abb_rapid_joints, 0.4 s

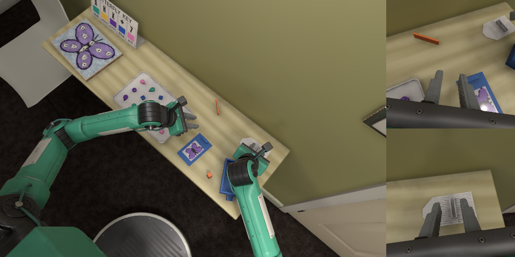R joints 50 22 -55 99 -162 82 52, 707 -82 70, 70 4 -72, 5 -100 0, 32. L joints 36 38 -37 114 -134 71 12, 633 161 82, 56 -40 -72, -58 -81 0, 26. Torso joints 586. Base. Camera 355 -78 1006, 26 23 -94, 66 -75 0
T_ROB_R: MoveAbsJ [49.6,22.2,-55.3,99.4,-162.1,82.4,52.3], vmax, fine, tool0;
T_ROB_R: g_MoveTo 31.6;
T_ROB_L: MoveAbsJ [35.6,38.1,-36.7,113.6,-134.1,71.2,12.0], vmax, fine, tool0;
T_ROB_L: g_MoveTo 26.0;
Set_torso [585.9];
Set_base [0.0,0.0,0.0];

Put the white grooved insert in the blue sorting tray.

T_ROB_R: MoveAbsJ [50.9,22.9,-58.8,96.8,-161.5,78.8,54.5], vmax, fine, tool0;
T_ROB_L: MoveAbsJ [35.6,38.1,-36.8,113.6,-134.1,71.1,12.0], vmax, fine, tool0;
Set_base [0.0,-0.1,0.0];
